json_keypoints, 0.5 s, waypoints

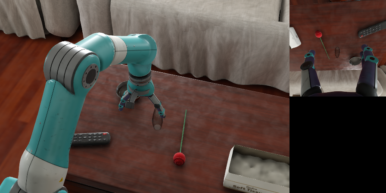R 456 -99 225, 0 0 -100, 1 100 0, 106, tips 0 -62 123, 10 61 123, -10 61 123. Camera -274 -364 1124, 64 22 -74, 31 -95 -2
{"arm": {"points": [455.4, -98.3, 345.2, 455.2, -161.8, 225.5, 456.1, -35.9, 224.9], "thumb": [0.0, -62.4, 122.5], "index": [9.7, 61.2, 123.5], "middle": [-9.7, 61.2, 123.5]}}

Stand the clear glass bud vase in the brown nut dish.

{"arm": {"points": [487.5, -66.6, 329.7, 477.5, -128.2, 217.4, 507.6, -42.2, 205.1], "thumb": [0.0, -45.3, 122.5], "index": [9.7, 39.0, 118.5], "middle": [-9.7, 39.0, 118.5]}}
